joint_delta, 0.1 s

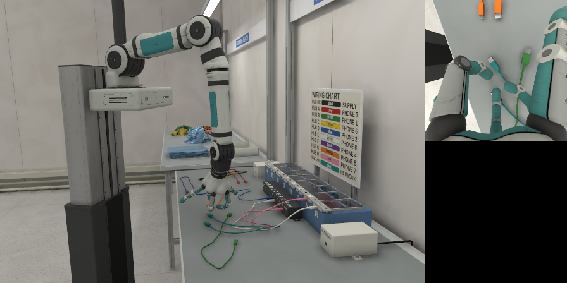R joints 11 71 106 37 26 3, 395 3 906, -26 32 -91, 58 -71 -41, 30, tips 0 -23 132, 111 -36 131, 13 19 132, -13 19 132, -113 -36 129. Torso joints 994. Base. Camera 767 -1270 1366, -27 95 -16, 96 27 -3

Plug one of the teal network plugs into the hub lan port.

R487530488529486477499t500500500i502499499m501499500r500499500l500500500 B500500500
